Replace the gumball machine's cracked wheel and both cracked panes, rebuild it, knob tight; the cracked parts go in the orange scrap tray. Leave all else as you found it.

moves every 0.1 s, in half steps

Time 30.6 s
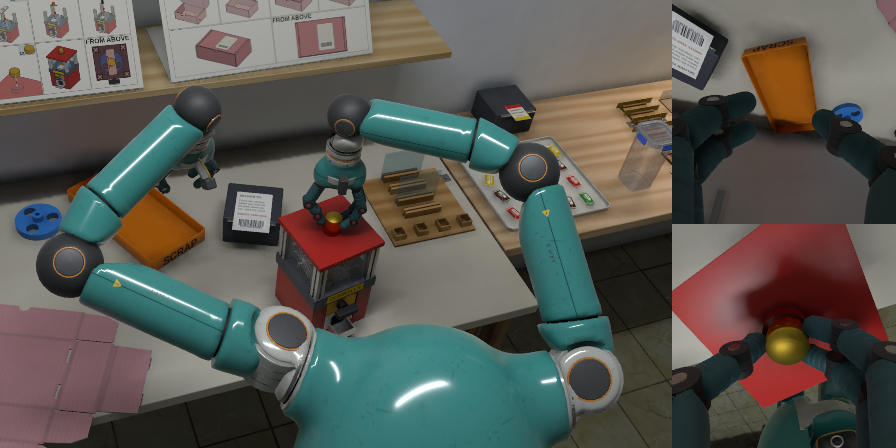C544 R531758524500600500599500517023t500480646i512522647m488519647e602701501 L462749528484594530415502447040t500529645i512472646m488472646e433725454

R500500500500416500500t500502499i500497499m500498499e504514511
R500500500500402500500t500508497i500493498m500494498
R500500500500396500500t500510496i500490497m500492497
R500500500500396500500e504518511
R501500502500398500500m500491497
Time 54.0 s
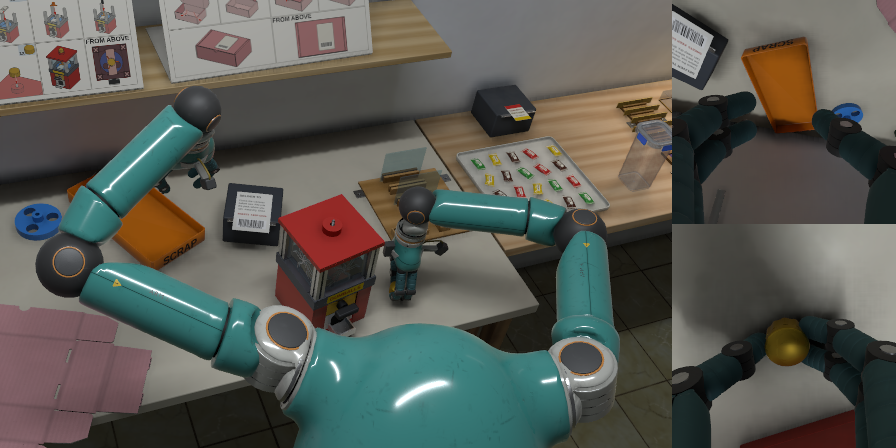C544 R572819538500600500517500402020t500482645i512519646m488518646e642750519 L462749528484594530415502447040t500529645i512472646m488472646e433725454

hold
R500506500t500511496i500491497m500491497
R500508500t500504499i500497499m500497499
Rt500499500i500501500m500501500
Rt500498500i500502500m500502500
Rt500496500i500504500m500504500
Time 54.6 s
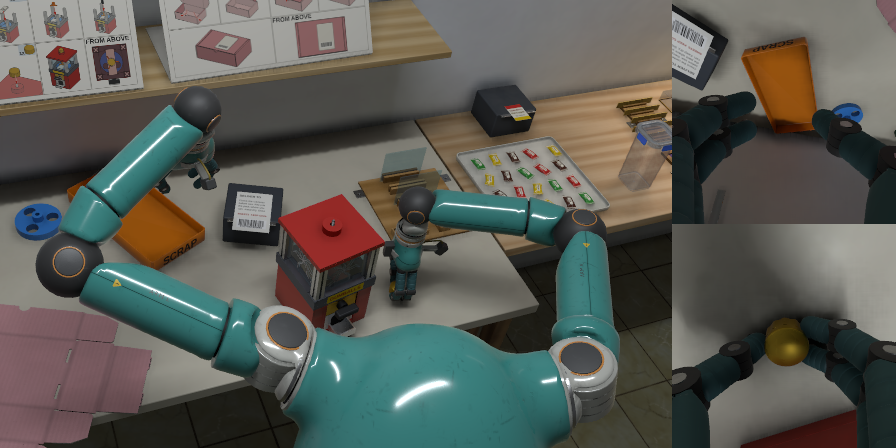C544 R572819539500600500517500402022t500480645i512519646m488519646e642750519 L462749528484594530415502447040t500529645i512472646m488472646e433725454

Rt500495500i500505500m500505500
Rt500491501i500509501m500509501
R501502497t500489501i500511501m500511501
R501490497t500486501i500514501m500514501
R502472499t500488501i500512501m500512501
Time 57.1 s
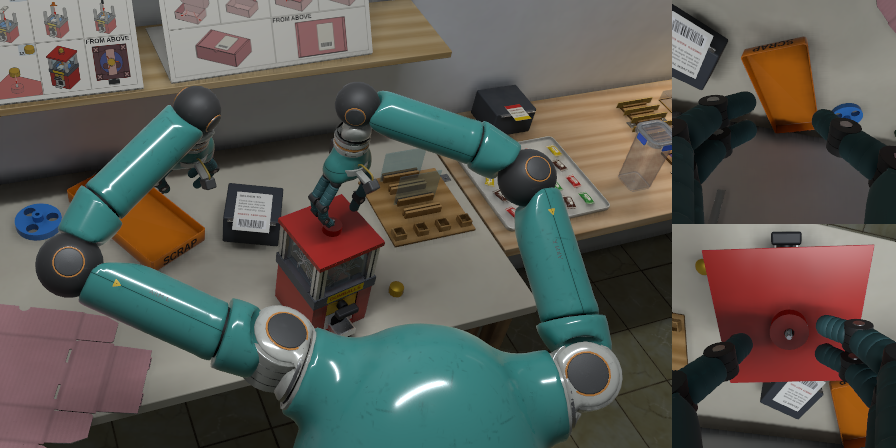C544 R533752523500600500418500443045t500468646i512531647m488531647e604709507 L462749528484594530415502447040t500529645i512472646m488472646e433725454

R491500496
hold
hold
hold
R499508503
R497516506
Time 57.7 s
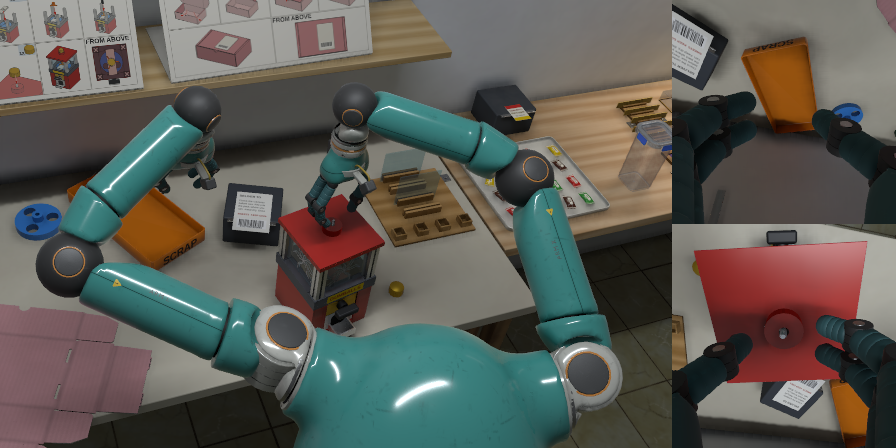C544 R533752523500600500418500443045t500468646i512531647m488531647e603710507 L462749528484594530415502447040t500529645i512472646m488472646e433725454

R496530509
R495536512
R498534508
R499524503
R500518500
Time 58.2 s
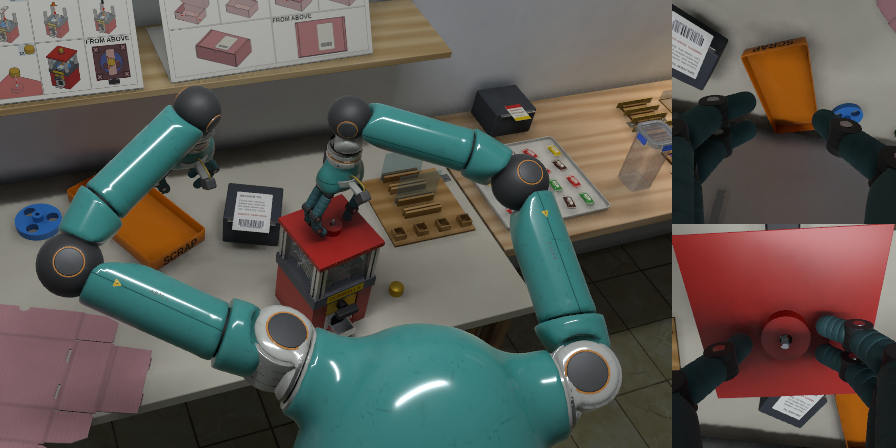C544 R532760525500600500418500443045t500468646i512531647m488531647e603714509 L462749528484594530415502447040t500529645i512472646m488472646e433725454

R500514500
hold
hold
R500502500500498500500t500505500i500496500m500496500
Ri500495500m500495500
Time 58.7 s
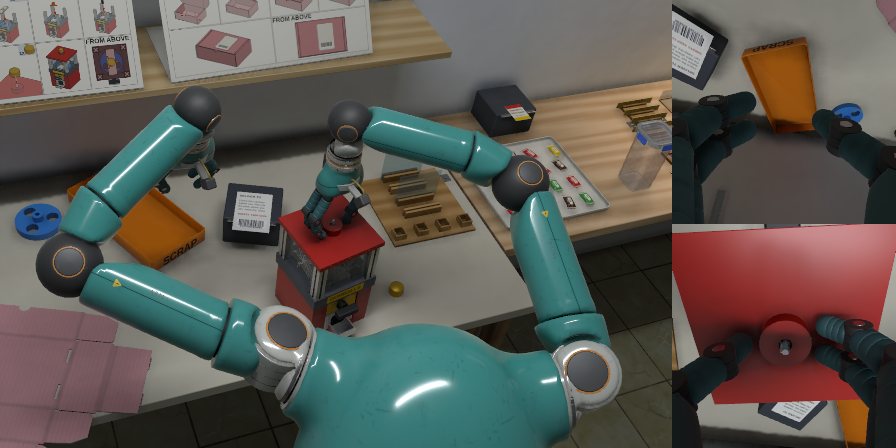C544 R532762525500600500418500443044t500469646i512530647m488530647e603715510 L462749528484594530415502447040t500529645i512472646m488472646e433725454

Rt500505500i500495500
Rt500505500i500495500m500495500
Rt500505500i500495500m500495500
Rt500505500i500495500m500495500
Rt500505500i500495500m500495500
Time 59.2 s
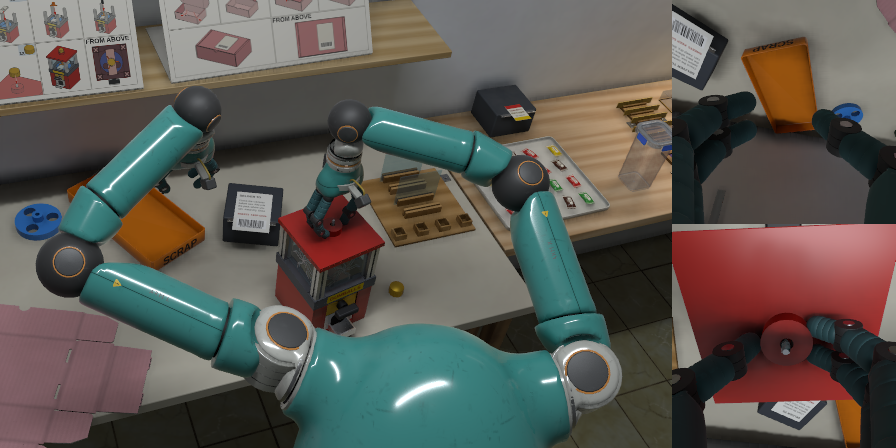C544 R532762525500600500418500443030t500475646i512523647m488523647e603715510 L462749528484594530415502447040t500529645i512472646m488472646e433725454

Rt500501500i500500499m500495500
Rt500510497i500493498m500493498
Rt500520492i500485495m500486495
Rt500528487i500479492m500480492
Ri500480493
Ri500479493
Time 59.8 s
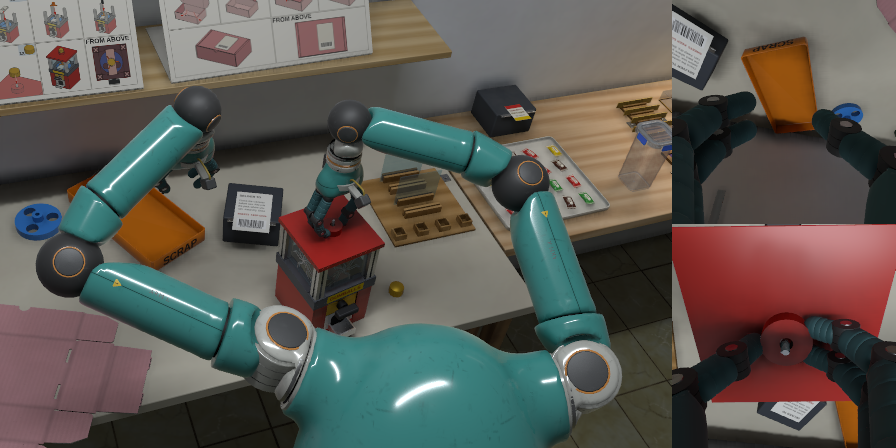C544 R532762525500600500418500443026t500478645i512522646m488520646e603715510 L462749528484594530415502447040t500529645i512472646m488472646e433725454

Rt500526489m500481493
Rt500520492i500483495m500485495
R500500500t500518494i500485496m500487496
R500492500t500518493
R500484500i500485495
R500474500t500520492i500484494m500485495e494480490
R499466498t500522491i500482493m500483494
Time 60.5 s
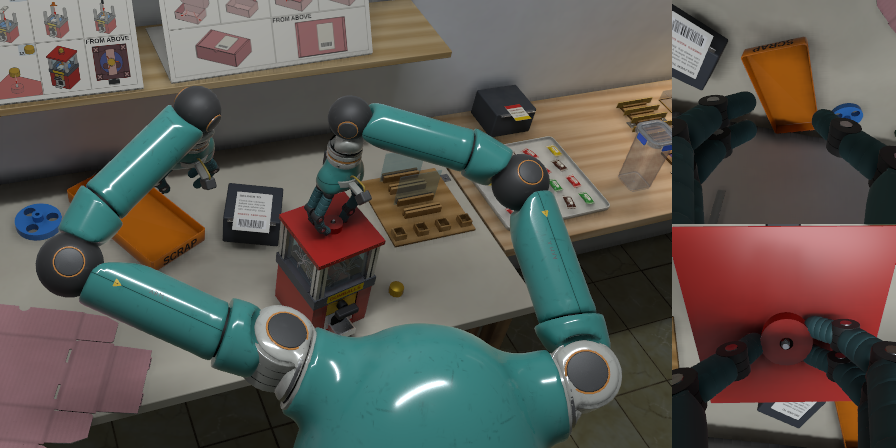C544 R532759525500600499418500442026t500478645i512522647m488520646e603713509 L462749528484594530415502447040t500529645i512472646m488472646e433725454

R500448500t500525489i500480492m500481493
R505440504t500526488i500479492
R528452526
R553470550
R568486569
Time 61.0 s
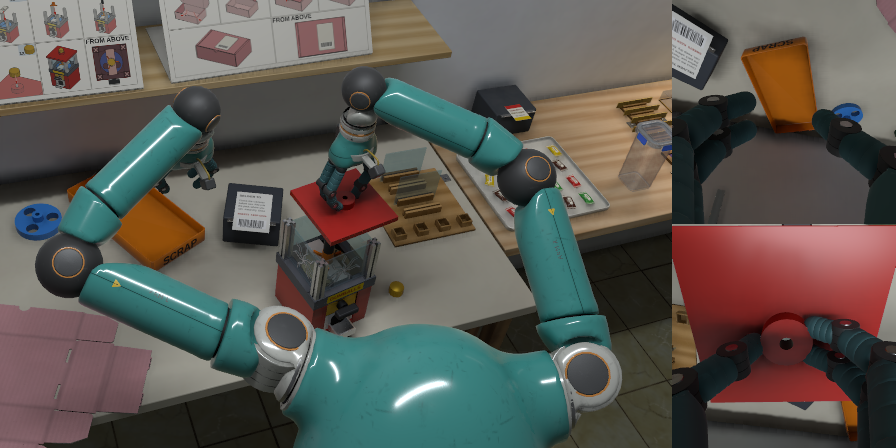C544 R537747530500600500418500443026t500478645i512522646m488520646e605709507 L462749528484594530415503447040t500529645i512472646m488472646e433725454

R570500573e546506513
R569514574e544512514
R563528572e539522517
R552546569e531532519
R541564562e525538520
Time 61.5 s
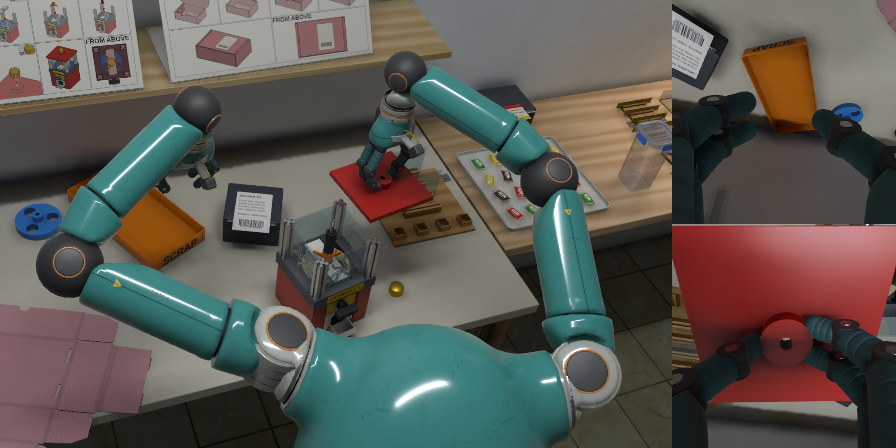C544 R554752548500600499418500443026t500478645i512522646m488520646e616714512 L462749528484594530415503447040t500529645i512472646m488472646e433725454

R527580549e520542519
R513590541e511544517
R501594531
R494596522
R488600516
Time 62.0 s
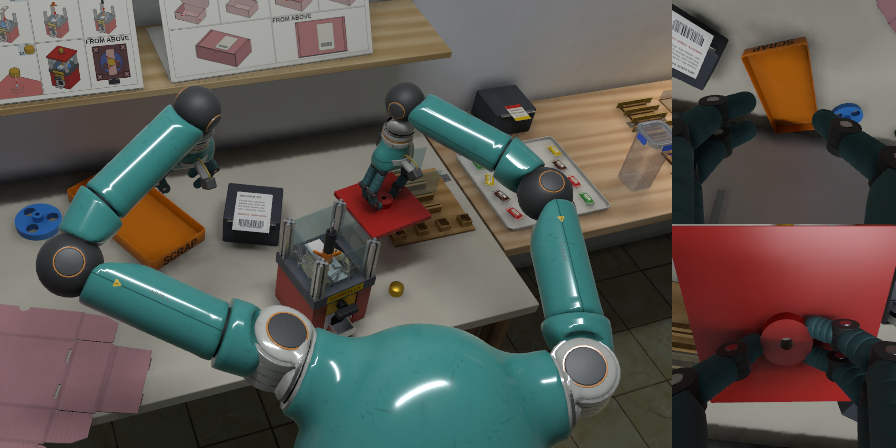C544 R559779560500600499418500442026t500478645i512522646m488520646e618728517 L462749528484594530415502447040t500529645i512472646m488472646e433725454

R484598513
R483598510e488552507
R482596508501500502500e487550505
R484588504e486544503
R490574503e488538502
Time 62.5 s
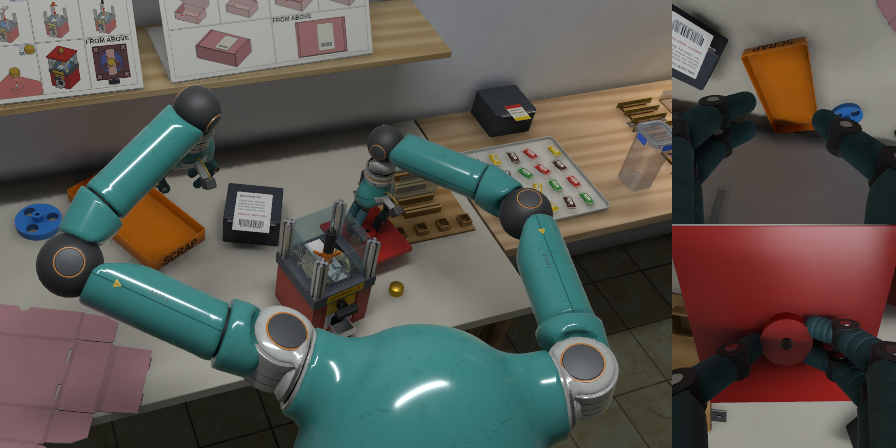C544 R554806563500600500418500442026t500478645i512522646m488520646e614742519 L462749528484594530415502447040t500529645i512472646m488472646e433725454

R496556500e492532502
R498538501e494520501
R498524501
R499516498
hold
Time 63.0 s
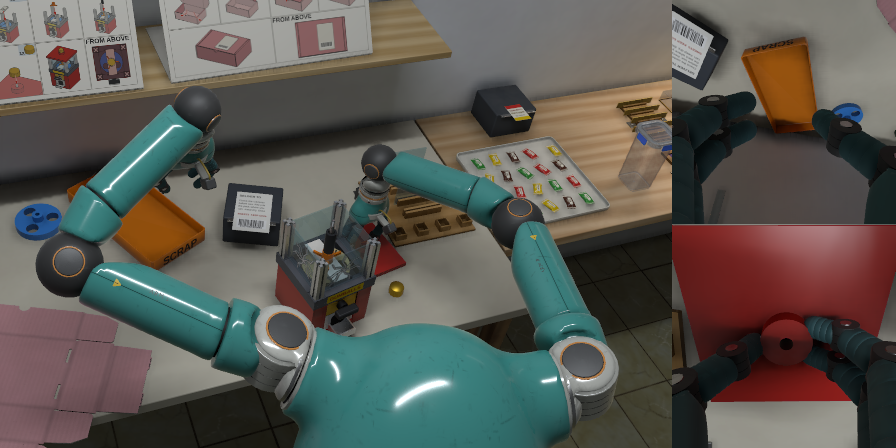C544 R554816563500600500418500442026t500478645i512522646m488520646e613747519 L462749528484594530415502447040t500529645i512472646m488472646e433725454

R502504499
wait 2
R502508499t500513496i500489497m500490497
Rt500501500i500499500m500499500
Rt500498500i500501500m500501500
Rt500497500i500503500m500503500
Rt500497500i500504500m500504500
Rt500492500i500508500m500510500
Rt500490500i500509500m500511500
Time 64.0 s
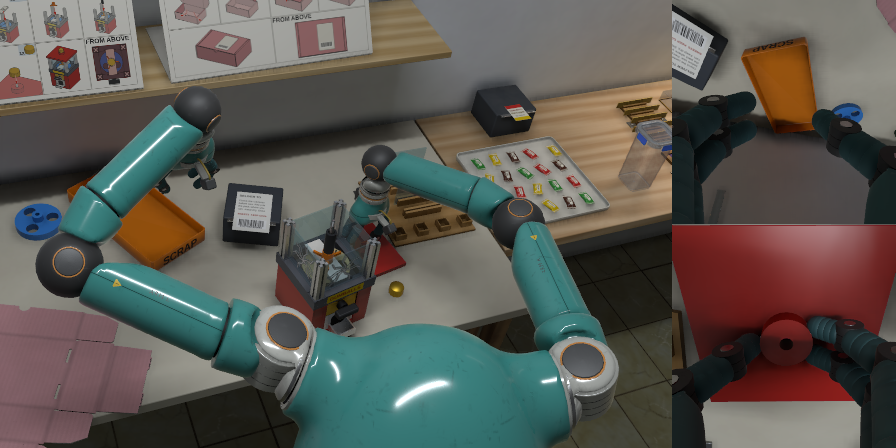C544 R554816563500600500418500442032t500475645i512525646m488524646e613747519 L462749528484594530415502447040t500529645i512472646m488472646e433725454

R500502500t500489501i500510501m500512501
R502492499t500491501i500508501m500509501
R504474500t500494501i500506501m500507501
R510454501t500501500i500500501m500499500
R528444505t500504500i500497500m500497500
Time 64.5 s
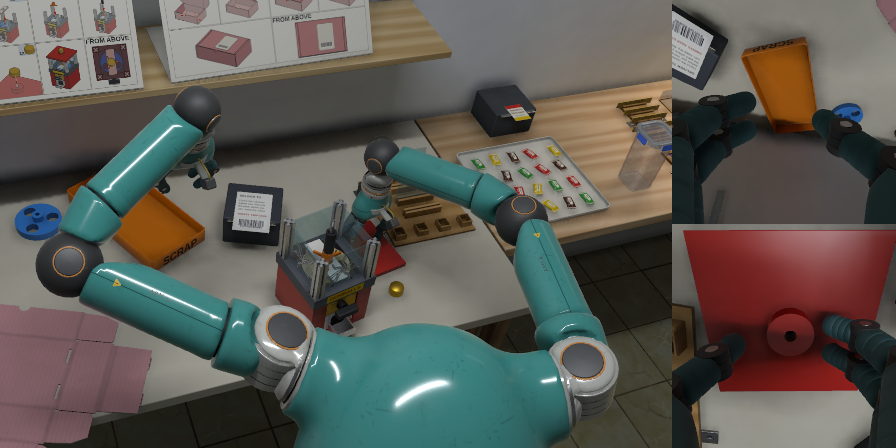C544 R555811563500600500418500442055t500463645i512535647m488536647e614745519 L462749528484594530415502447040t500529645i512472646m488472646e433725454

R557444512m500496500
R579448515m500497500
R588450515e574468498
R589454517e573468491
R591456516e569470492
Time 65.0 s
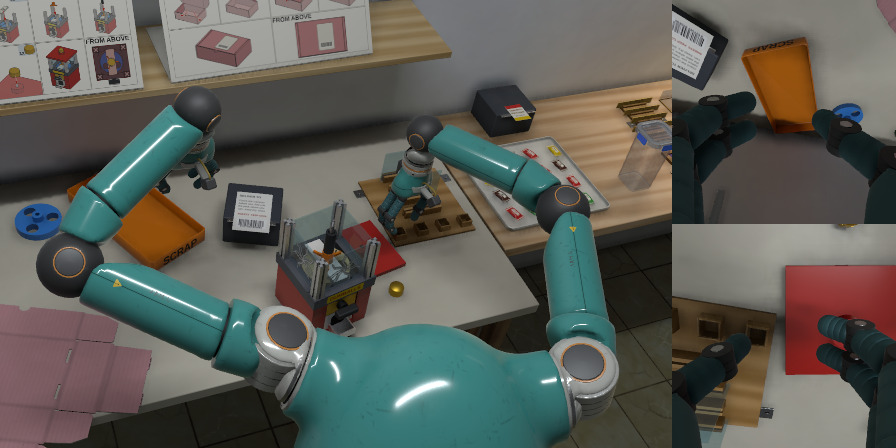C544 R575796567499600500418500442047t500467645i512532647m488532647e632736519 L462749528484594530415502447040t500529645i512472646m488472646e433725454

R592456517
R590456518
R588458518
R582462516
R567470513
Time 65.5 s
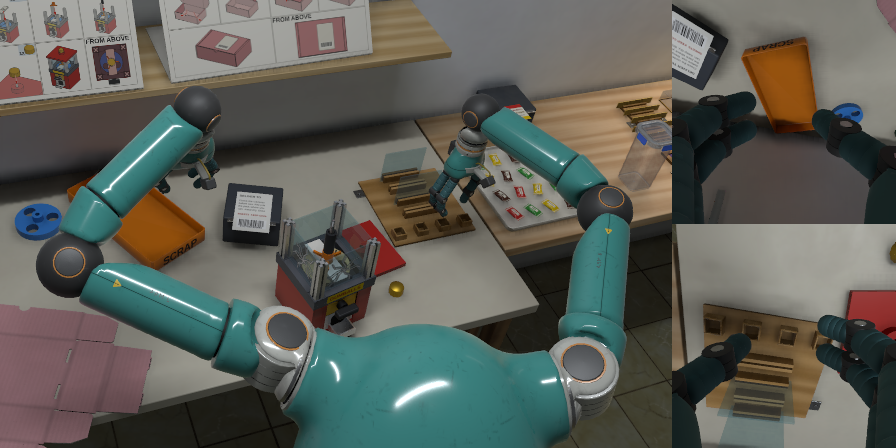C544 R599785572499600500418499442047t500467645i512532647m488532647e648731515 L462749528484594530415503447040t500529645i512472646m488472646e433725454

R544480510
R524490505
hold
hold
hold
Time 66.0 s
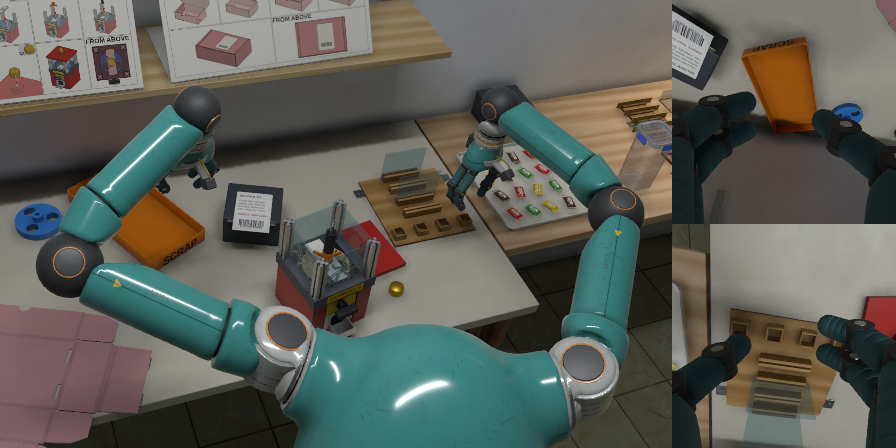C544 R606782573500600500418500442047t500467645i512532647m488532647e651731514 L462749528484594530415502447040t500529645i512472646m488472646e433725454

R500500500
hold
B500503501
B499509502
B498516504
B498522506
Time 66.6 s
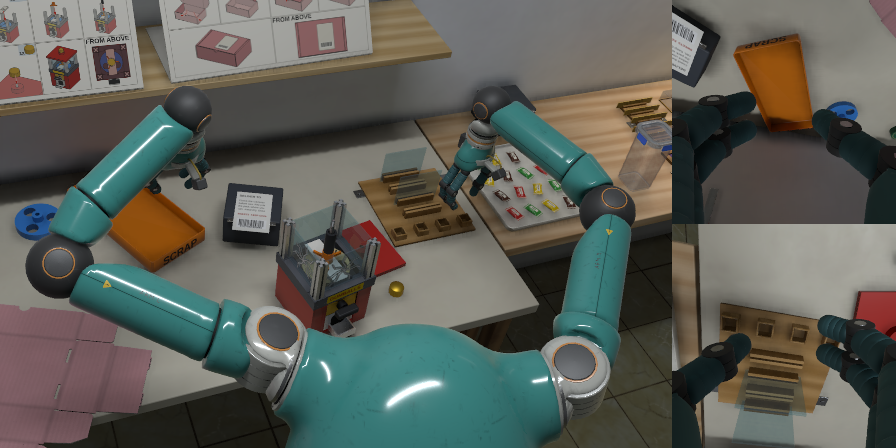C544 R600782573500600500419499442047t500467645i512532647m488532647e647731514 L457749526483594530416502446040t500529645i512472646m488472646e429725453

B497527508
B497530509
B497532509
B496534509
B496533509
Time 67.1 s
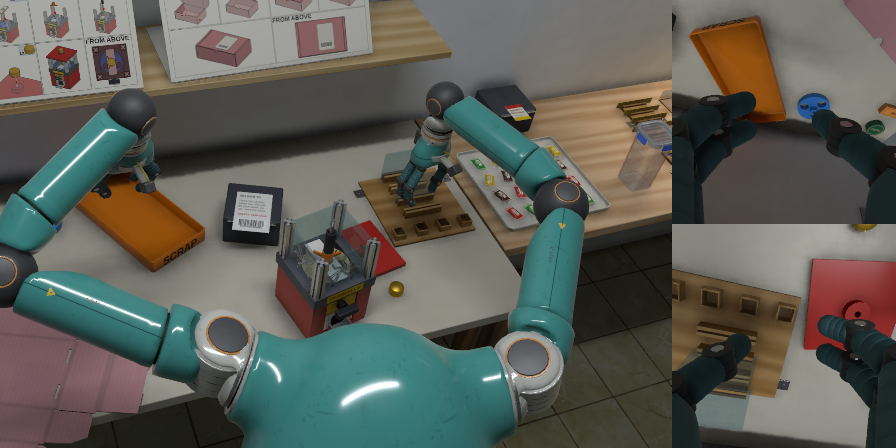C544 R577782572500600500421500439047t500467645i512532647m488532647e627731516 L435749521483594529418502443040t500529645i512472646m488472646e411725447

B497531509
B497528508
B497523507
B498517505
B499511503
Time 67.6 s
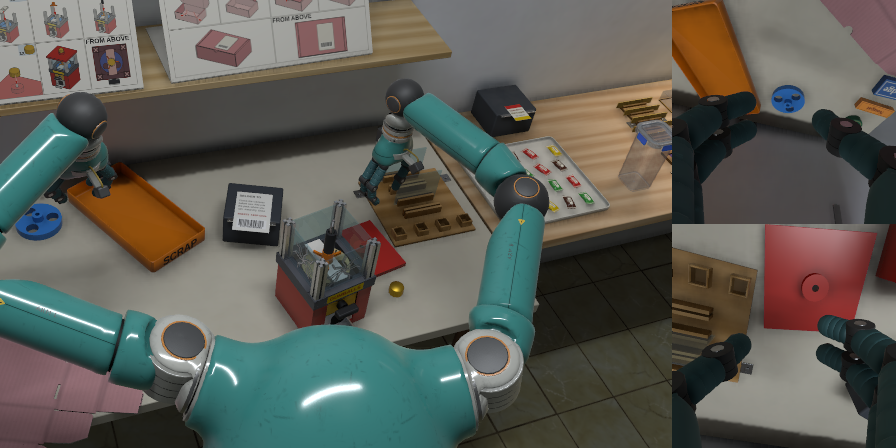C544 R560782571500600500422500437047t500467645i512532647m488532647e610731516 L419749516482594529419503441040t500529645i512472646m488472646e396725441

hold
hold
hold
hold
hold
